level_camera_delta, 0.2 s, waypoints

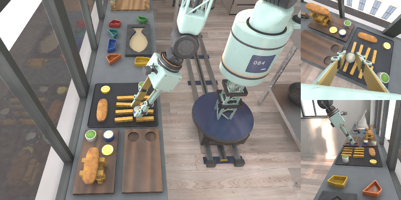R -48 703 550, -48 87 -14, -29 -1 96, 43. Camera 793, 0 76 64, 100 -1 0

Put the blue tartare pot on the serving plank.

R527501451499499499498
